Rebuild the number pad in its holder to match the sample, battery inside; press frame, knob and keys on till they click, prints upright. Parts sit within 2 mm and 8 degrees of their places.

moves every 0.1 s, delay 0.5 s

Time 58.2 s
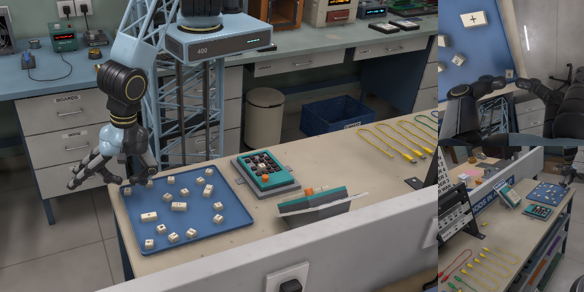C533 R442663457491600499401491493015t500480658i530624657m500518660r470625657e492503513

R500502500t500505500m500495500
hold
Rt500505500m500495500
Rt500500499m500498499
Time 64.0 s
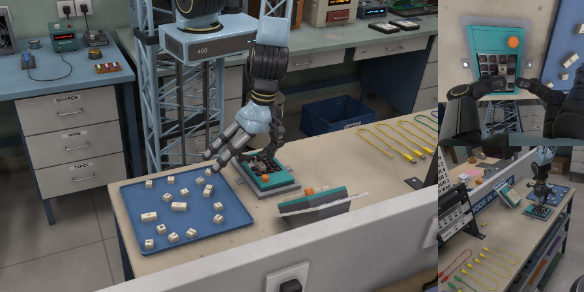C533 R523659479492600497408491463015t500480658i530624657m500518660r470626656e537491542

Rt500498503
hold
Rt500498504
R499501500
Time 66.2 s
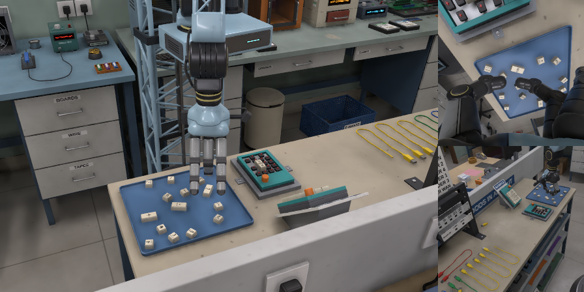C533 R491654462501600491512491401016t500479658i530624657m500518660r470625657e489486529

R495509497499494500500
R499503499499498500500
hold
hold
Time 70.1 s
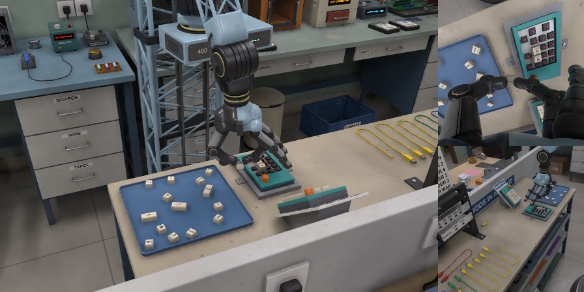C533 R516653468508600501599492511010t500481658i530616664m500515660r470615664e474490525

R499499500500501499500
hold
R500500500
hold
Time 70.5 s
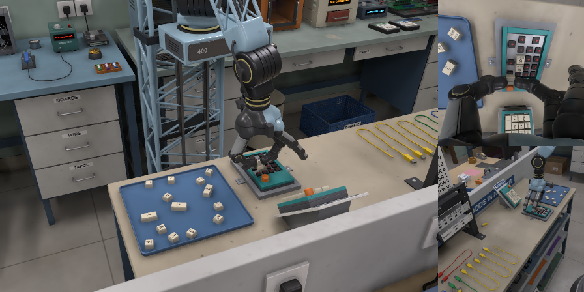C533 R527657471508600503591492540010t500481658i530616664m500515660r470615664e477494521

hold
hold
R500502500
R500504500500501500500
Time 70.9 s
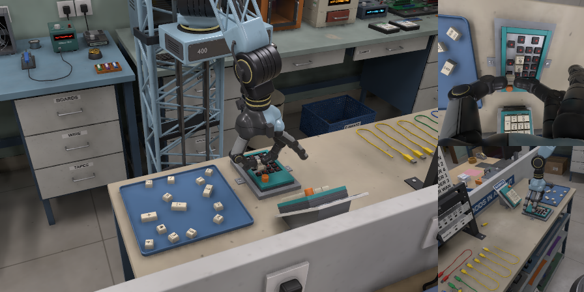C533 R527657471508600503592491539010t500481658i530616664m500515660r470615664e476494521

R500507500
R500509500t500501499
R500508500t500501500m500499500
R500506500t500499500m500501500
R500503500
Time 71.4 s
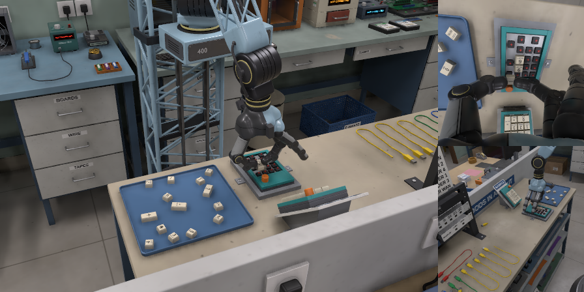C533 R527658471508600503592491539010t500481658i530616664m500515660r470615664e476495520

R500502500t500498500m500502500
R500501500i500504497m500503500r500504497
Ri500506495r500506495
Ri500507495r500507495
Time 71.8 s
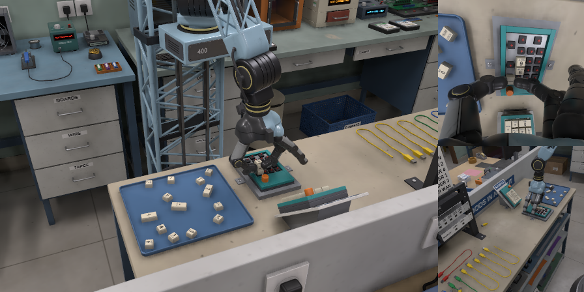C533 R527661471508600503592491538010t500481658i530616664m500515660r470615664e477497519

Ri500506496r500506496
R500499500
R500496500i500501499r500501499
R501493501i500501499r500501499
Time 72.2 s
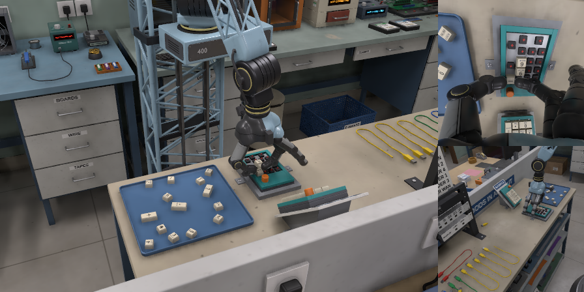C533 R527661471508600503592491538014t500480658i530617663m500517660r470617663e477497518

R505494502
R508497503i500503497r500503497
R511500504
R511501504
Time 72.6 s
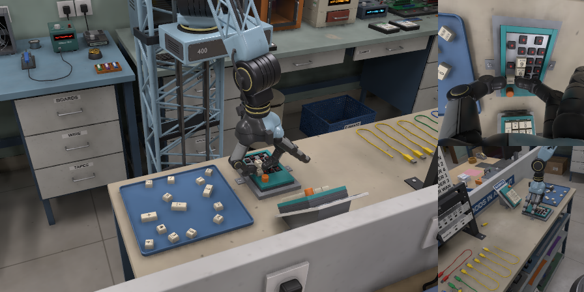C533 R527661471508600503592491538015t500480658i530623658m500518660r470623658e477497518

R507504503
R502506501
R500506500
R500506500
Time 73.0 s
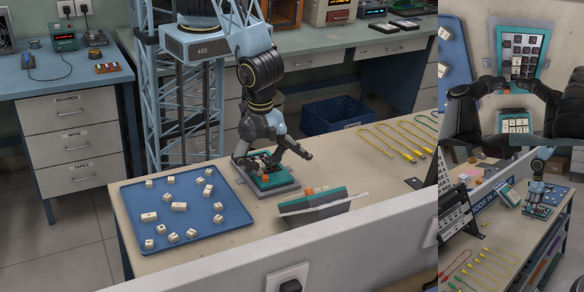C533 R529659471508600503592491538015t500480658i530623659m500518660r470623659e478496519

R501506501
R501505501501500500500t500498502
R501504501t500498503
hold
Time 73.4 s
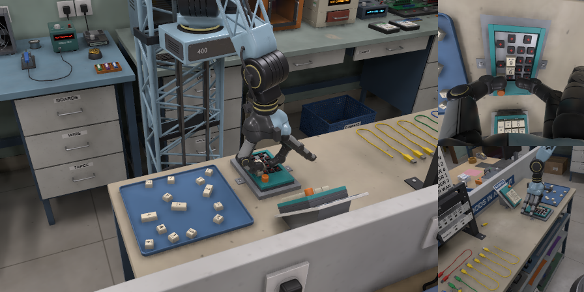C533 R531660472508600503592491538014t500480657i530622659m500518660r470622659e481496519

Rt500497504
R501501501
R499497500
R491491498500498499500t500497504
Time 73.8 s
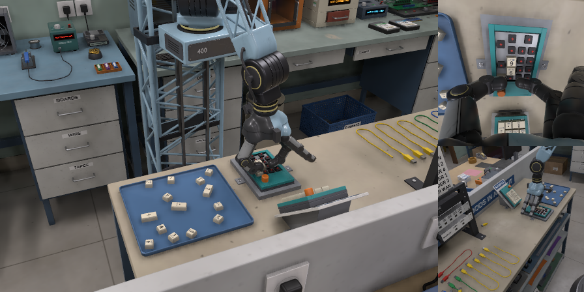C533 R531661472508600503592492538014t500481656i530622659m500518660r470622659e481496518

R480485494500495499500
R464483488500492500500t500501500
R452486483500488500500t500502498
R445491481500487500500
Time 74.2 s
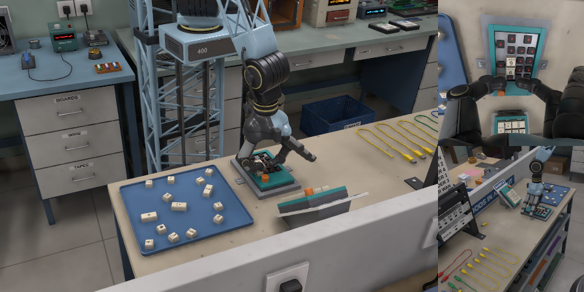C533 R532661472508600503592492538015t500480657i530622659m500518660r470622659e481496519

R443495481501486500500
R443498481501486500500
R444501480500486500500
R443504481500487500500
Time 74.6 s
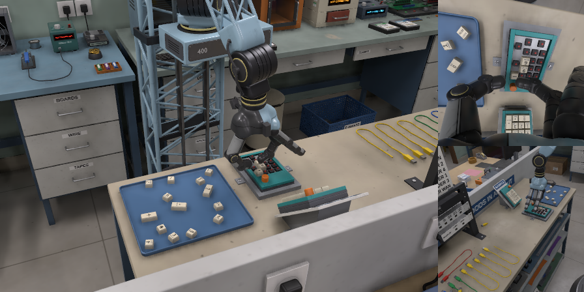C533 R518654468507600504587492548016t500478660i530622659m500518660r470622659e469494522

R445505481500487500500e461517501
R447509482500487500500e463519499
R451513483499489501500e469520498
R466516488499492501500e480517496
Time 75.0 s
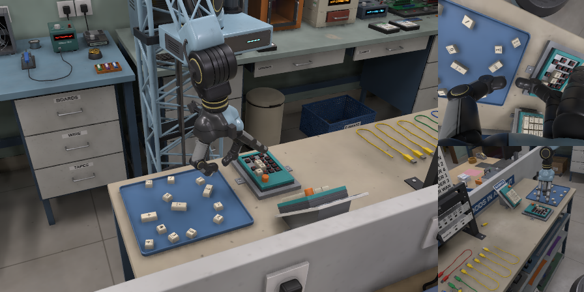C533 R498653461507600506577491563015t500479658i530622659m500518660r470622659e455496523

R482515494e490513495
R493509498500498500500e498506496
Re501501498
hold
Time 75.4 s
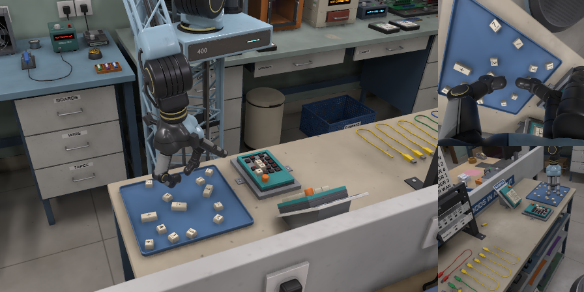C533 R475656454506600507564490577015t500479658i530622659m500518660r470622659e439503524

R501499500
hold
hold
hold
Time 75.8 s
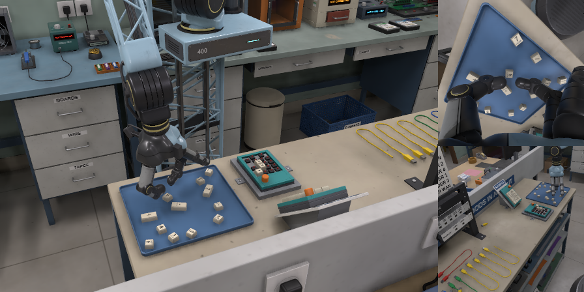C533 R467661451506600508559490580015t500479658i530622659m500518660r470622659e433509522

R500503500
R500506500
R500510499500501501500
R500512499
R501512499
R501509500
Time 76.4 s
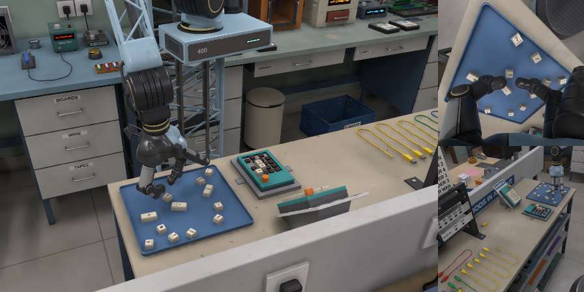C533 R468661451506600507559491580015t500479658i530622659m500518660r470622659e433509522

R500505500
R500502500t500502500i500502498m500498500r500503497
R500501500t500505500m500495500
Rm500495500
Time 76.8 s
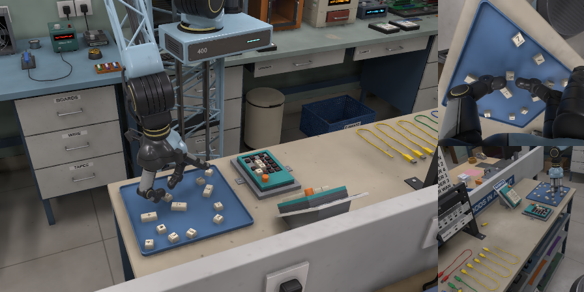C533 R468665451505600508560491580015t500479658i530622659m500518660r470622659e434512519

Rt500505500i500503497m500495500r500503497
Rt500500499m500498499
Rt500500498i500501499m500497498r500501499
Ri500500499r500500499
